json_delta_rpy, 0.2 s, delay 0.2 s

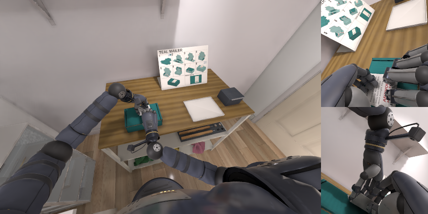R 498 -24 927, 82 -2 -57, 57 -1 82, 2, tips 17 38 124, 24 54 126, 3 55 125, -12 50 120, -27 52 110. L 546 -8 909, -12 1 -99, -65 76 9, 40, tips 15 -19 124, 21 -75 125, 4 -75 126, -13 -75 122, -28 -77 109. Base. Head -14 50. Camera 125 -20 1423, 62 -15 -77, -24 -97 0

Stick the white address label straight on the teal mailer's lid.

{"right": {"position": {"x": -1.7, "y": 0.2, "z": 1.3}, "grip": 0.22, "thumb": {"thumb_x": -0.5, "thumb_y": -2.2, "thumb_z": 0.4}, "index": {"index_x": -2.3, "index_y": 0.5, "index_z": 0.6}, "ring": {"ring_x": -1.0, "ring_y": 4.4, "ring_z": 0.9}, "little": {"little_x": -0.5, "little_y": 2.5, "little_z": 0.0}}, "left": {"position": {"x": 0.0, "y": -0.9, "z": -3.9}, "rotation": {"roll": 0.0, "pitch": 0.2, "yaw": -0.4}, "grip": 0.44, "middle": {"middle_x": 0.0, "middle_y": -1.7, "middle_z": -0.5}}}
